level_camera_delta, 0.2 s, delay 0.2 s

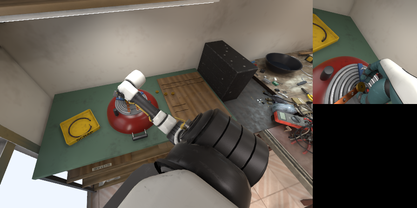R -179 580 509, 1 100 0, -73 0 68, 28, tips 15 25 125, 24 68 125, 7 69 125, -10 41 63, -22 40 57. Base. Head -51 51. Camera 732, 0 78 63, 100 0 0

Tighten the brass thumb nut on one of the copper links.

R501503500499399500501t500500500m500500500r500500502l501500502 B500500500
